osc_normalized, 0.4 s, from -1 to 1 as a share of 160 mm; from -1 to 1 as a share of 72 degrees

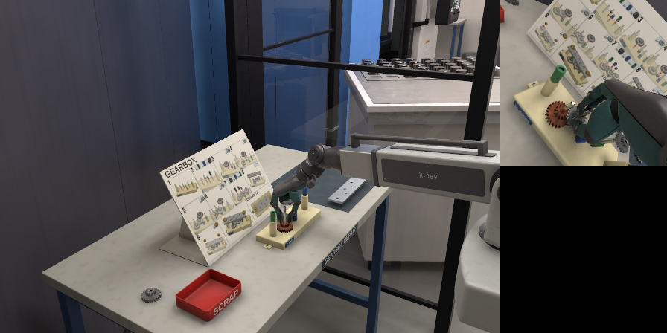R 694 -121 57, 0 0 -100, 96 28 0, 20, tips 16 30 121, 24 65 123, 6 65 123, -8 28 64, -17 31 56. Base. Camera 22 999 778, 53 -75 -39, -82 -57 -3

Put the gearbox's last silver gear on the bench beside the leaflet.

[0.001, -0.004, 0.126, 0.000, 0.000, 0.000, 0.89, 0.000, 0.000, 0.000, 0.000, 0.000, 0.000, 0.000, 0.000, 0.000, 0.000, 0.000, 0.000, 0.000, 0.000, 0.000, 0.000, 0.000, 0.000]
